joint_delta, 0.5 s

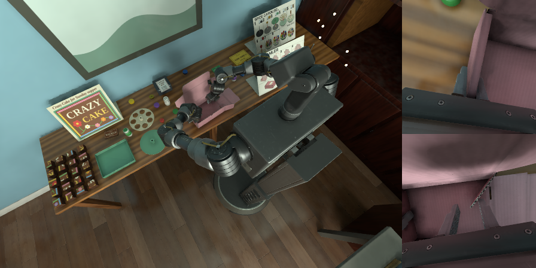R joints 65 9 -92 71 -61 -32 137, 575 -53 72, 27 9 -96, 11 -99 -6, 38. L joints 57 20 -93 79 -51 -45 133, 554 136 21, 38 0 -93, -1 -100 -1, 9. Torso joints 883. Base. Camera -62 404 1219, 36 -19 -91, -58 -81 -6

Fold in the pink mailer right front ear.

R529647518697431620394462 L494500486489530497479498 B500500500
